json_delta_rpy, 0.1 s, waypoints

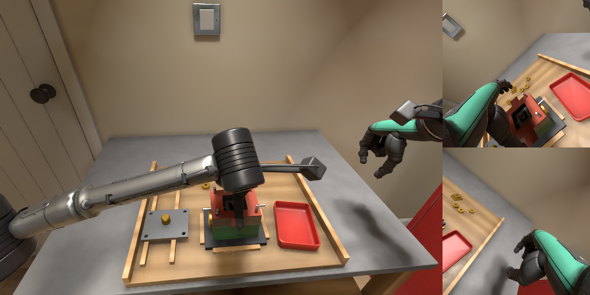R 490 -371 185, 0 1 -100, 100 1 0, 19, tips 15 23 124, 16 71 125, 6 43 74, -10 40 66, -21 39 59. L 472 -79 138, 9 -1 -100, -99 14 -9, 96, tips 15 26 114, 21 -121 115, 4 -121 116, -12 -122 112, -28 -117 92. Base. Camera 152 -8 484, 82 -8 -57, -9 -100 1

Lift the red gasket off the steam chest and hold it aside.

{"right": {"position": {"x": 0.7, "y": 1.0, "z": -0.2}, "thumb": {"thumb_x": 0.1, "thumb_y": 0.1, "thumb_z": 0.0}, "index": {"index_x": -0.1, "index_y": -0.9, "index_z": 0.0}, "middle": {"middle_x": -0.6, "middle_y": 0.6, "middle_z": -0.6}, "ring": {"ring_x": 0.0, "ring_y": 0.0, "ring_z": 0.2}, "little": {"little_x": 0.7, "little_y": 0.3, "little_z": 0.1}}, "left": {"position": {"x": 0.1, "y": 0.0, "z": -21.0}, "rotation": {"roll": 0.0, "pitch": 0.3, "yaw": 0.4}, "thumb": {"thumb_x": 0.4, "thumb_y": 1.5, "thumb_z": -0.3}, "index": {"index_x": -0.1, "index_y": -0.2, "index_z": -0.1}, "middle": {"middle_x": 0.0, "middle_y": 0.0, "middle_z": 0.2}, "ring": {"ring_x": -0.1, "ring_y": 0.0, "ring_z": 0.1}, "little": {"little_x": -0.4, "little_y": -0.6, "little_z": -0.6}}, "base": {"forward": 0.5, "left": 0.0, "turn_left": 0.0}}
